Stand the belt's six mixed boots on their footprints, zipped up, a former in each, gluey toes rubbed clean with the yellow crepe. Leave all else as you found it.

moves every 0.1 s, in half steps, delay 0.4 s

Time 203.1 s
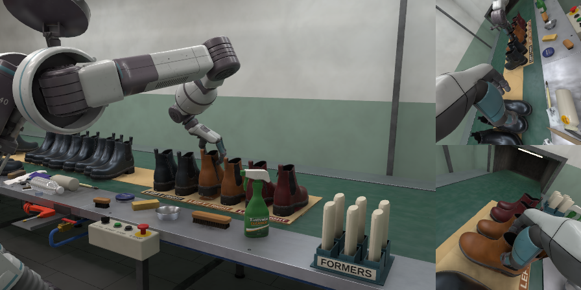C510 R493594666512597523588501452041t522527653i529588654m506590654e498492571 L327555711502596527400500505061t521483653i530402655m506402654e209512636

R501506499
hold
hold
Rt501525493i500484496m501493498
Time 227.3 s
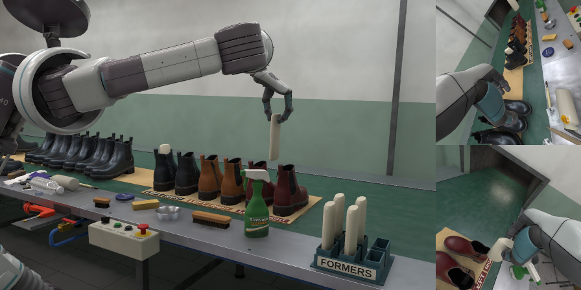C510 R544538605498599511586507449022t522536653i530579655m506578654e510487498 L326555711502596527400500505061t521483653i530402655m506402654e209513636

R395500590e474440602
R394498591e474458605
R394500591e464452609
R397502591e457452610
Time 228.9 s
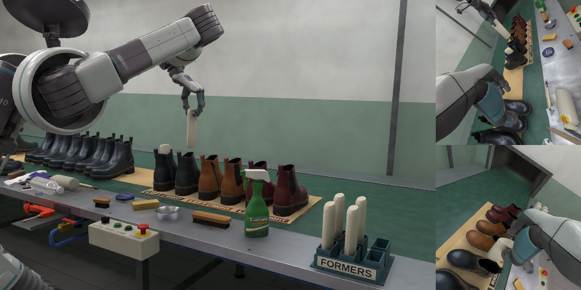C510 R467540675497599510586507450022t522536653i530579655m506578654e483464577 L326555711502596527400501505061t521483653i530402655m506402654e209513636

hold
hold
R493522495500502497500
R486550494499504493500
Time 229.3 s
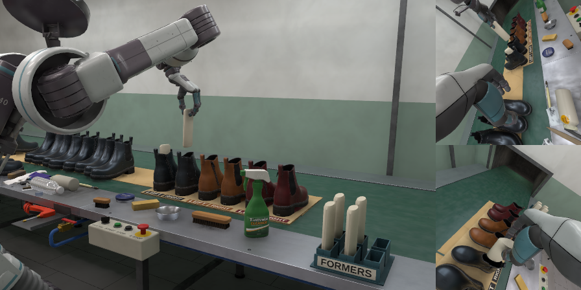C510 R465540677497599510586508450022t522536653i530579655m506578654e481464579 L326555711502596527400501505061t521483653i530402655m506402654e209513636

R489584494
R496602498e506544522
R501614501e507552523
R500610500e504554526
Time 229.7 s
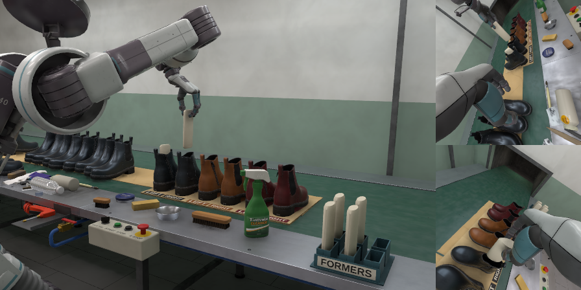C510 R464545676499599510586506449022t522536653i530579655m506578654e481466581 L326555711502596527400501505061t521483653i530402655m506402654e209513636

R501598499e505548520
R500580497
R500560500
R501544499
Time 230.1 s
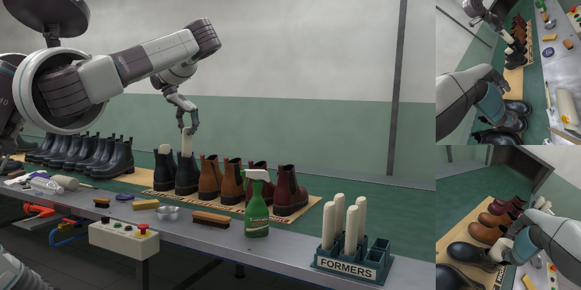C510 R463567676500600510585505448022t522536653i530579655m506578654e483476586 L327555711502596527400501505061t521483653i530402655m506402654e209513636

R501528499
R500518500
R500510500
R500504500
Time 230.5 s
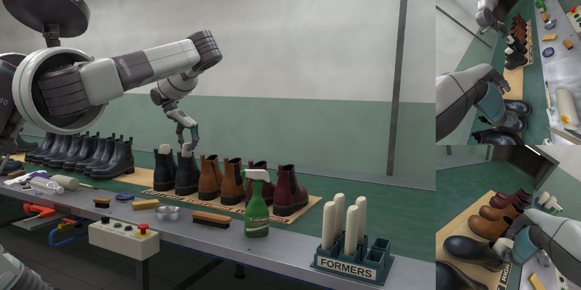C510 R464580676500600510585505448022t522536653i530579655m506578654e483484588 L326555711502596527400501505061t521483653i530402655m506402654e209513636

hold
hold
R500498500t501506499i500496499m500498500
Rt499500500i500499500m500499500
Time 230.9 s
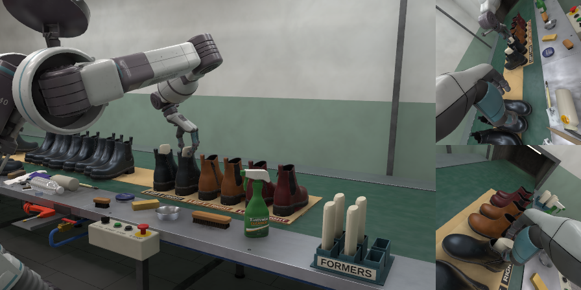C510 R464583676500600510585505448022t522536653i530579655m506578654e484485589 L326555711502596527400501505061t521483653i530402655m506402654e209513636

R500496500t500499500i500501500m500501500
hold
R500496500t501500500i500502500m500501500
R500490500t500499500m500502500
R500468500t500495500i500505500m500505500
R504446496t500492500i500508500m500509500e498466489
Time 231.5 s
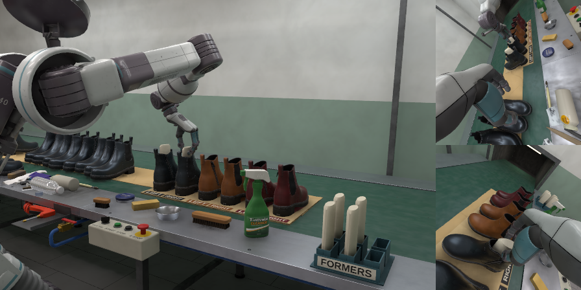C510 R464582676500600510585505448025t521534653i531580655m506579654e484485589 L326555711502596527400501505061t521483653i530402655m506402654e209513636

R525434480i499508500m500508500
R551436459
R581460434e551472416
R599484418m500501500e558484404
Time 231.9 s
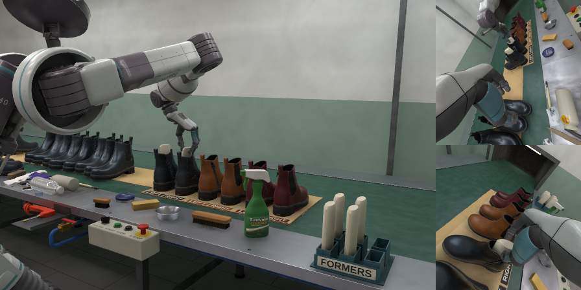C510 R464578676500600510585505448031t521531653i531583655m506583654e484482587 L327555711502596527400501505061t521483653i530402655m506402654e209513636

R607500413e559490395
R607500413500500503500e555496394
R605500413e550502392
R606496411e543500390
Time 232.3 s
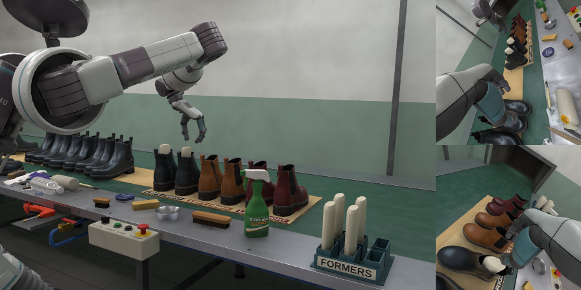C510 R475567666500599510585505448043t521526653i530590655m506590654e492475571 L326555711502596527400501505061t521483653i530402655m506402654e209513636

R607498413e536502394
R607500413e532508395
R607500413500502500500e526508395
R607500413e522512396
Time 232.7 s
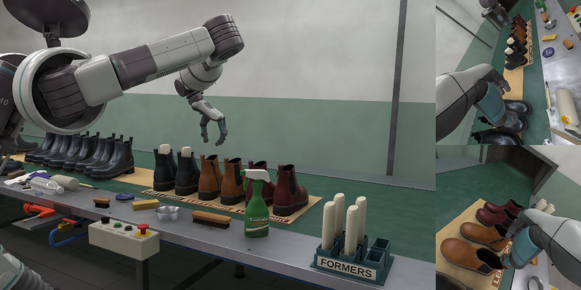C510 R497567648499599510585506448044t521526653i530590655m506590655e502475548 L326555711502596527400501505061t521483653i530402655m506402654e209513636

R605498413e518516397
R605500413500500500500e520542395
R602500410
R601504406
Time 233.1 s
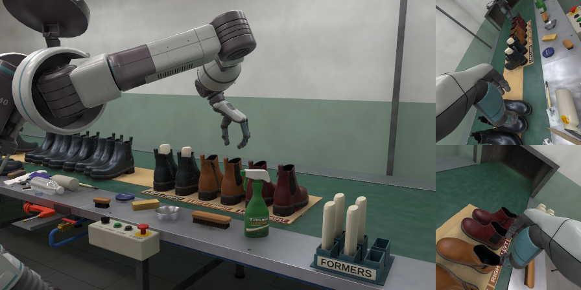C510 R519567629498599511585507448044t521526653i530590655m506590655e508477526 L327555711502596527400501505061t521483653i530402655m506402654e209513636

R598504403
R592506400e499544401
R587508396
R583510392500502500500
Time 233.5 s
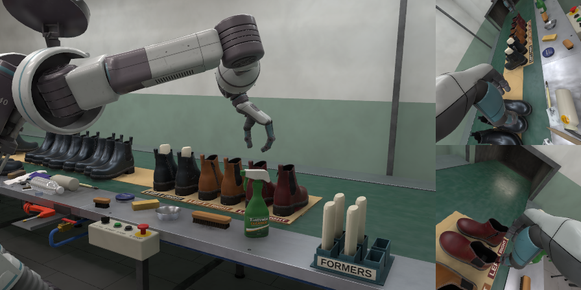C510 R541567611498599511585508448044t521526653i530590655m506590655e510485504 L326555711502596527400501505061t521483653i530402655m506402654e209513636

R579510388e483530407
R573514384e480528413
R569514383e474528410
R565516381e474540415
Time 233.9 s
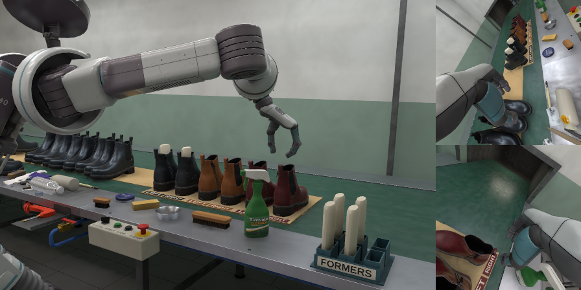C510 R559568589497599511585508448044t521526653i530590655m506590655e509493484 L326555711502596527400501505061t521483653i530402655m506402654e209513636

R562518378e471550415
R561520377e468546421
R559518378e468534429
R559518381e468528438
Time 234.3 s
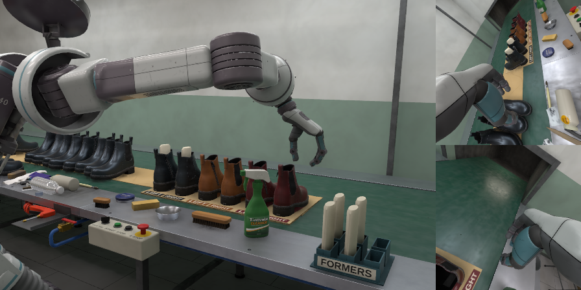C510 R574571565497599511585508447044t521526653i530590655m506590655e504500466 L326555711502596527400501505061t521483653i530402655m506402654e209513636

R555516391e471524448
R548516402e475522458
R539510421e480516467
R531510436e484512477
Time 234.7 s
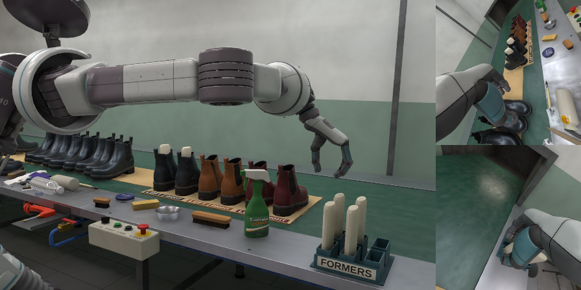C510 R586574540497599511584508447044t521526653i530590655m506590655e497508452 L327555711502596527400501505061t521483653i530402655m506402654e209513636

R520506457
R514506471499500499500
R508502488
R502500496
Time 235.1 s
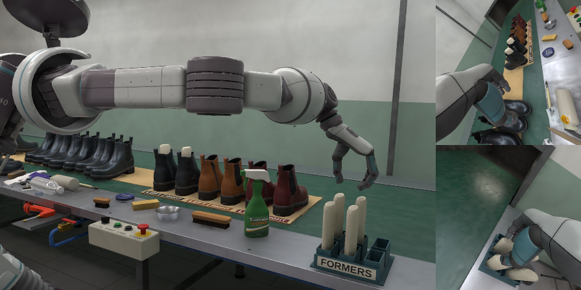C510 R596577521497599511584509447044t521526653i530590655m506590655e493511445 L326555711502596527400501505061t521483653i530402655m506402654e209513636

hold
hold
R503524500t500502500i500498500m500498500
R506546503501500499500t500505500i500494500m500495500
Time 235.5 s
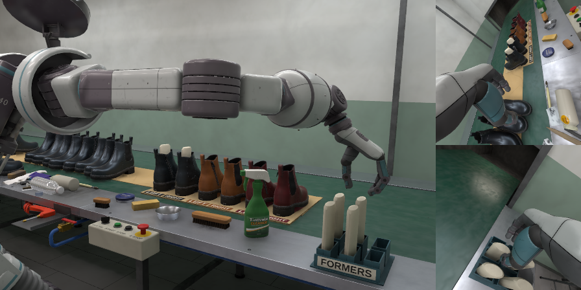C510 R598578515497599511585508447044t521526653i530590655m506590655e492512444 L326555711502596527400501505061t521483653i530402655m506402654e209513636

R506558503t500508500i500491500m500492500
R506552503t500510500i500489500m500490500
R503540500t500505500i500494500m500495500
R501524501t500503500i500496500m500495500
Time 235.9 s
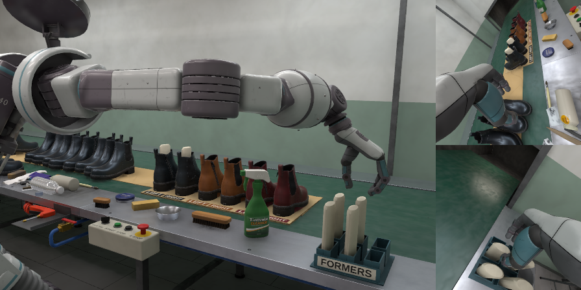C510 R598581515498599511585508447042t522527653i530589655m506589655e492512444 L326555711502596527400501505061t521483653i530402655m506402654e209513636

R500512500i500497499m500500499
Rt501507498i500494498m500498499
Rt501513496i500491497m500498498
Rm500497499
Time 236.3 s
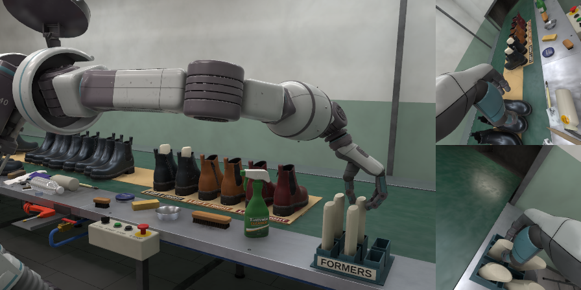C510 R600590516498599511585508447025t522534653i530580655m506580655e493513446 L327555711502596527400501505061t521483653i530402655m506402654e209513636

R500496500t501513497i500490498m500496499
R500474500
R501446501
R501412501i499490497
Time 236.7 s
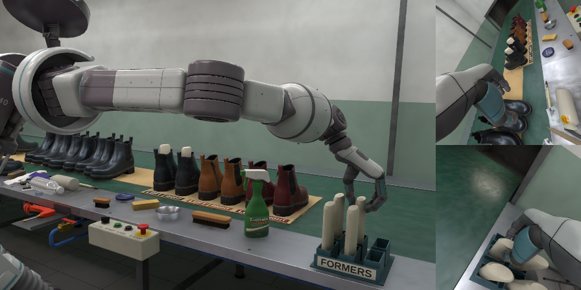C510 R600591516498599511585508447023t521536653i530578654m506579654e493513446 L326555711502596527400501505061t521483653i530402655m506402654e209513636

R499390501
R499374501e496482496
R501368501e500478503
R501366504e504474510
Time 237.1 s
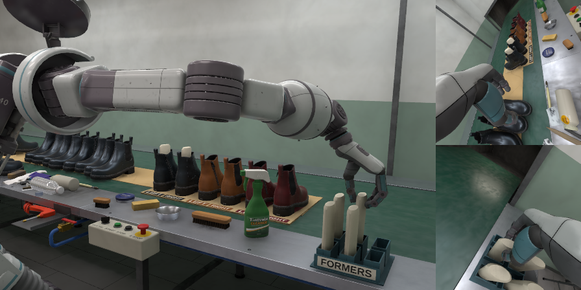C510 R600584516498599511585508447022t521536653i530578655m506579654e492513444 L327555711502596527400501505061t521483653i530402655m506402654e209513636

R495374513e505476514
R481392544e514474525
R462424578
R448460607
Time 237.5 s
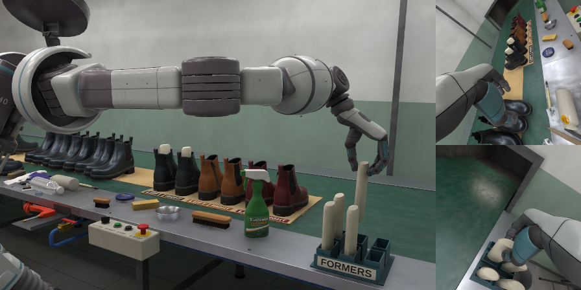C510 R599558516498599512585508447022t521535653i530578655m506578654e492509444 L326555711502596527400501505061t521483653i530402655m506402654e209512636

R441486619
R439500623500498500500
R441502622e527470559
R438500619e527466565
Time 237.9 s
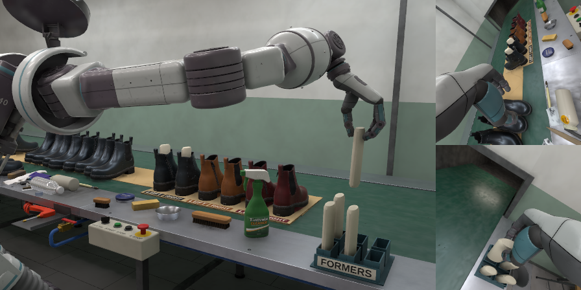C510 R594538527498599512585508447022t521535653i530578655m506578654e496504450 L326555711502596527400501505061t521483653i530402655m506402654e209513636

R436498617e525470566
R434500617e525472572
R432500616e522466575
R427500613e519464577
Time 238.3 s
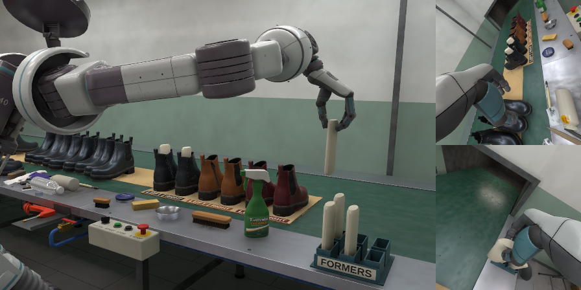C510 R582538552499599511585507448022t521535653i530578655m506578654e501498462 L327555711502596527400500505061t521483653i530402655m506402654e209513636

R423500608e516464580
R419500607e515472581
R417500605e513476586
R415502602e510478585
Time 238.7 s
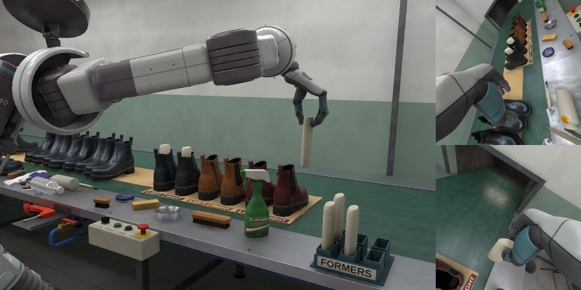C510 R568538576499599511585507448022t521535653i530578655m506578654e506492477 L326555711502596527400500505061t521483653i530402655m506402654e209513636

R412500599t503513497e506474587
R406502596e503476592
R405502595e500480592
R404502593e497484595
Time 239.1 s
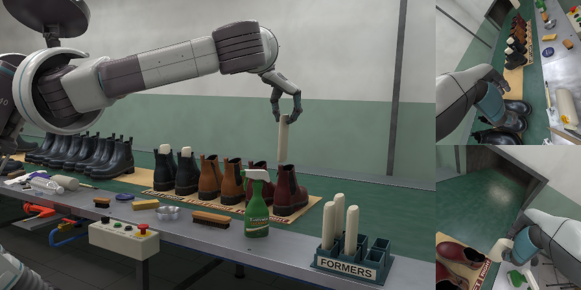C510 R552538598499599511585507448022t521535653i530578655m506578654e509486494 L326555711502596527400500505061t521483653i530402655m506402654e209513636

R404502593e490474599
R404502593e482468603
R404500593e470448603
R402500592e464452606
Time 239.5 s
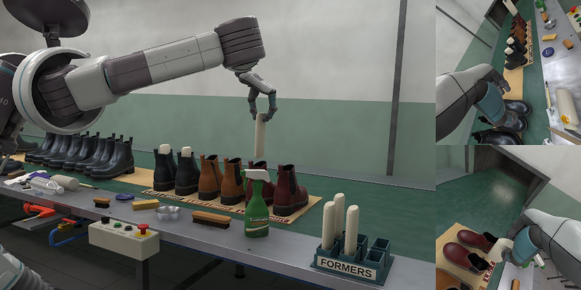C510 R533539618499599511585507448022t522535653i530578655m506578654e510482514 L326555711502596527400500505061t521483653i530402655m506402654e209513636

R404498590e464468603
R413502582e467484595
R424502574e458466584
R439500558e459464567
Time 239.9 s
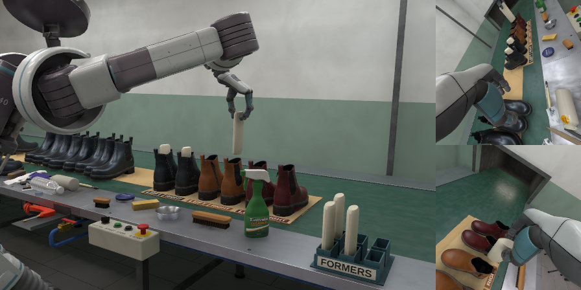C510 R513539638499599511585507448022t522535653i530578655m506578654e505473536 L327555711502596527400500505061t521483653i530402655m506402654e209513636

R451500544e469480552
R466500531e483496535
R479500522501500501500
R491502511
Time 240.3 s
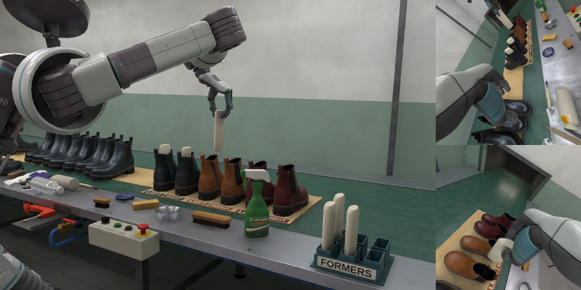C510 R496540655499599511585507448022t522535653i530578655m506578654e497467554 L327555711502596527400500505061t521483653i530402655m506402654e209513636

hold
hold
hold
hold
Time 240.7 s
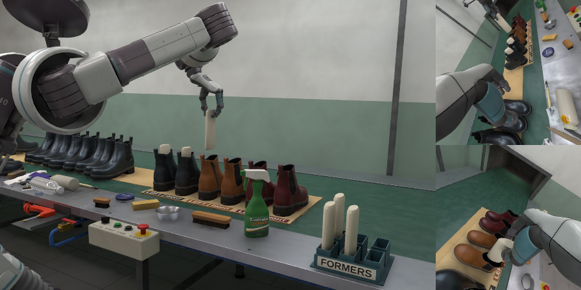C510 R489540661499599511585507448022t522535653i530578655m506578654e494466560 L326555711502596527400501505061t521483653i530402655m506402654e209513636

R494524497500502497500
R490552492500504494500
R492584494499504496500e505532520
R497602497e506542524
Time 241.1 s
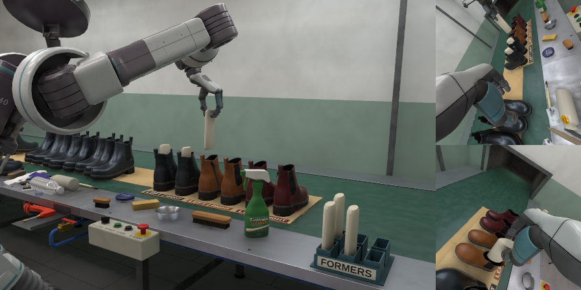C510 R489540661498599511585507448022t522535653i530578655m506578654e494466560 L326555711502596527400501505061t521483653i530402655m506402654e209513636

R500614500e510552523
R500612500e510556523
R500598500500500500500e508550520
R499582499e505542517
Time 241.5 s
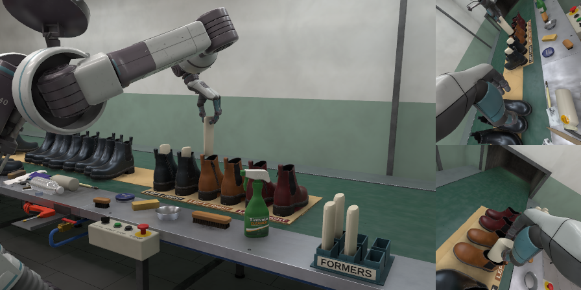C510 R488552660501599511584505446022t522535653i530578655m506578654e495472563 L326555711502596527400501505061t521483653i530402655m506402654e209513636

R500560500
R500542500
R500530500t501513497
R499520499
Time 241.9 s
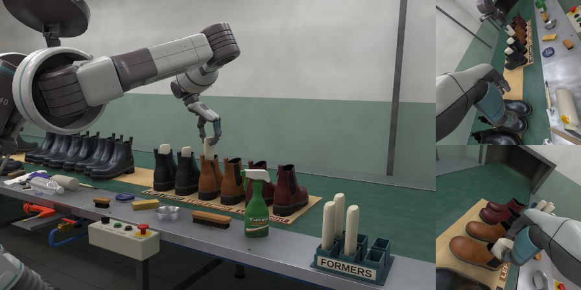C510 R488574660501599510584504446022t522535653i530578655m506578654e497483567 L327555711502596527400501505061t521483653i530402655m506402654e209513636

hold
R500502500
hold
hold
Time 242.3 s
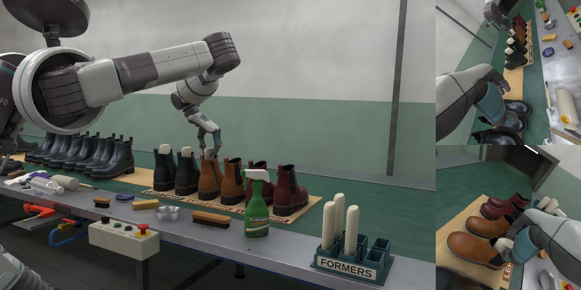C510 R488582660501599511584505446022t522536653i530578655m506578654e498487568 L326555711502596527400501505061t521483653i530402655m506402654e209513636

Rt500506499i500495499m500498500
R499498501t501500500i500499500m500499500
Rt500499500i500501500m500501500
R499496501
R500496500t500499500i500501500m500502500
R500490500i500501500
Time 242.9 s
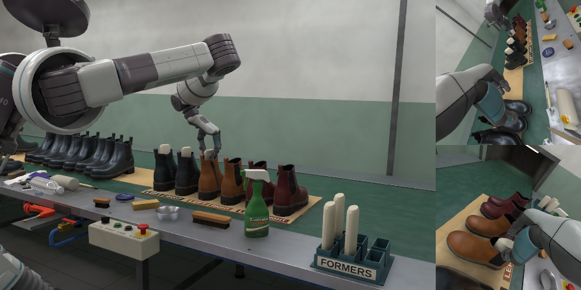C510 R488583660501599511584505446023t522535653i530579655m506578654e498487568 L326555711502596527400501505061t521483653i530402655m506402654e209513636

R500470500t500495500i500505500m500505500
R504446496t500492500i500510499m500508500e498468486
R522434480m500509500e506456462
R547436457t500496500
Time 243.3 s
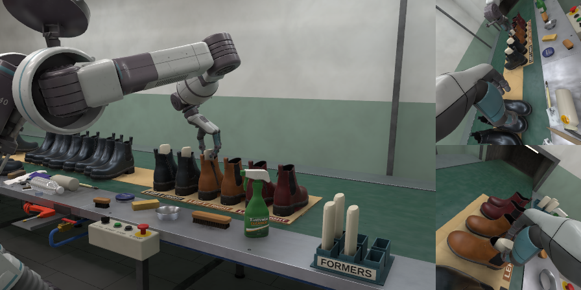C510 R488582660501599511584505446027t522533653i530581655m506580654e498487568 L326555711502596527400501505061t521483653i530402655m506402654e209513636

R577456433
R596484415500498503500e540496396
R605498410e538500390
R603498409e532502390
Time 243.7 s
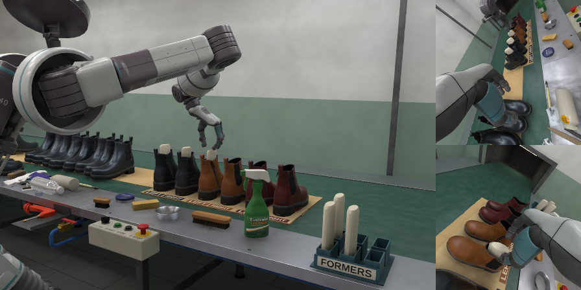C510 R492569656502599511584504446043t522526653i530590654m506589654e499479561 L326555711502596527400501505061t521483653i530402655m506402654e209513636

R602500410499500501500i500499500e528508391
R601498408e522510393
R601498408500500500500e516510393
R601500408e512512394
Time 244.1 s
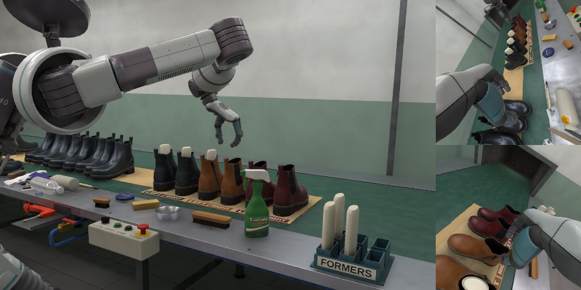C510 R513567638500599511584506447044t522526653i530591654m506590654e507479538 L327555711502596527400501505061t521483653i530402655m506402654e209513636

R599500404500500500500e508516396
R595500402500498500500
R587504396e504544388
R583502392500500500500
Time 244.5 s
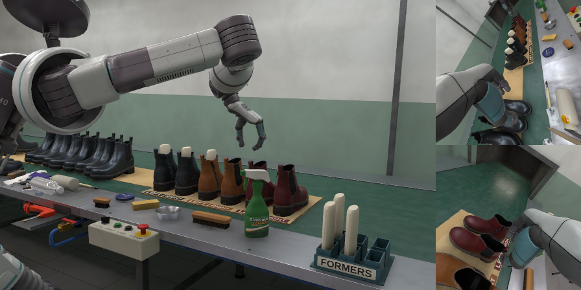C510 R533567619499599511584507447044t522525653i530590654m506590654e510482516 L326555711502596527400501505061t521483653i530402655m506402654e209513636

R576508385
R569508383500500500500e485532397
R559510381e480544391
R552510376e475554393
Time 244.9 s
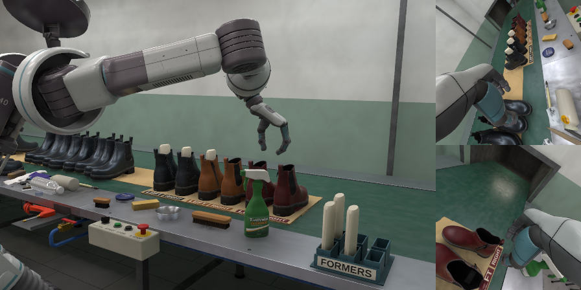C510 R552567597498599511585507448044t522525653i530590654m506590654e510489494 L326555711502596527400501505061t521483653i530402655m506402654e209513636

R547516371e467554389
R544514370e460542393
R539516370e456540402
R534514371
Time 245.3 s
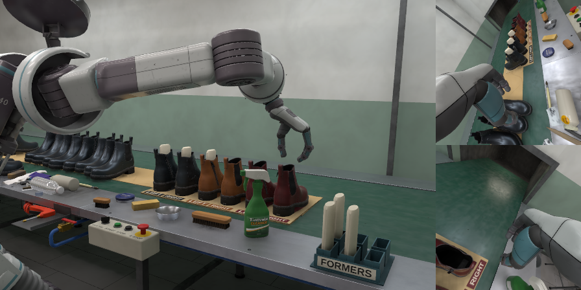C510 R564569572498599511585508448044t522525653i530590654m506590654e505498471 L326555711502596527400501505061t521483653i530402655m506402654e209513636

R534516369
R534516369
R536516370
R534516371
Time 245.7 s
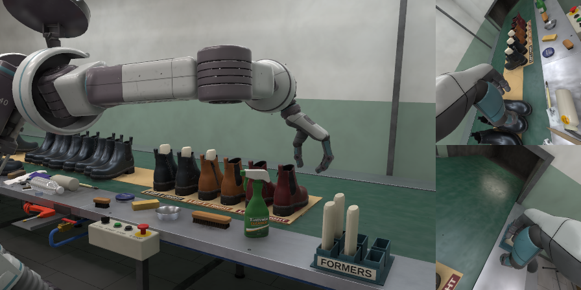C510 R572572545498599511585508448044t522525653i530590654m506590654e496507450 L326555711502596527400501505061t521483653i530402655m506402654e209513636

R531514383
R528514394
R524510416e465528467
R519508432
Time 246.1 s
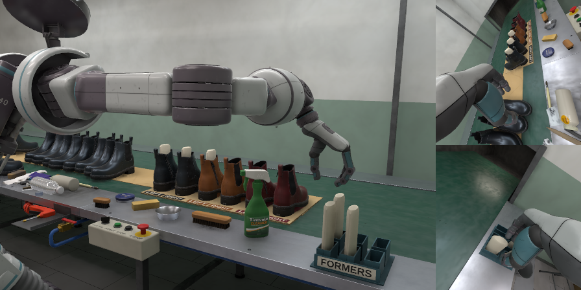C510 R579575518498599511585508448044t522525653i530590654m506590654e485516435 L326555711502596527400501505061t521483653i530402655m506402654e209513636

R513504455
R509506468
R503502486
hold
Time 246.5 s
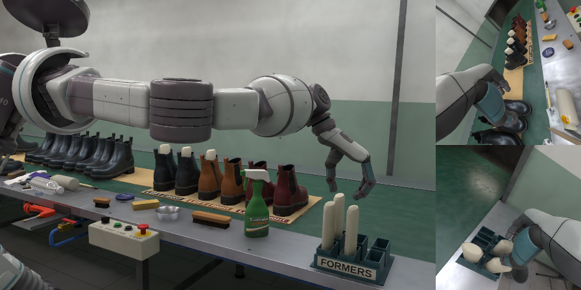C510 R584577499498599511585508448044t522525653i530590654m506590654e477522427 L326555711502596527400501505061t521483653i530402655m506402654e209513636

R500500500
hold
R500504500t500502500i500499500m500498500
R504524502t500506500i500495500m500495500
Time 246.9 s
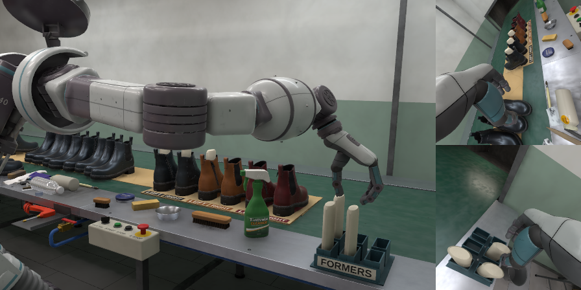C510 R585578495498599511585508448044t522525653i530590654m506590654e475523426 L326555711502596527400501505061t521483653i530402655m506402654e209513636

R507546502t500509500i500492500m500492500
R508558500t500511500i500490500m500490500
R507556499t500501500i500499500m500499500
R506542500t500505498i500497499m500498499
R503528500t500499500i501500500m500498500
